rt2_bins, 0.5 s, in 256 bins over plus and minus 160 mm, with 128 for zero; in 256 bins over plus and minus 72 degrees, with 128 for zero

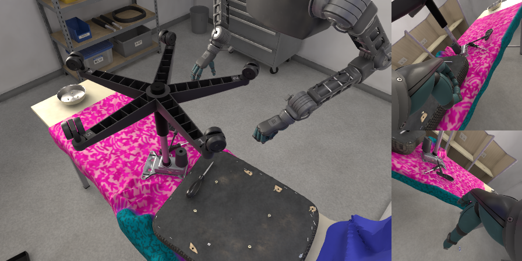R 161 -281 136, 0 0 -100, 100 0 0, 96, tips 15 -12 123, 21 106 124, 4 106 125, -13 107 122. L 245 210 140, 9 -4 -100, -93 35 -10, 0, tips 18 -35 106, 19 -52 108, 6 -44 64, -10 -42 57. Base. Camera 933 701 1023, -41 -57 -71, -81 59 0

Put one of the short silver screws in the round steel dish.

0 128 128 128 128 128 128 0 128 128 128 128 128 128 128 128 128 128 128 128 128 128 128 128 128 128 255 128 128 128 128 128 128 128 128 128 128 128 128 139 57 128
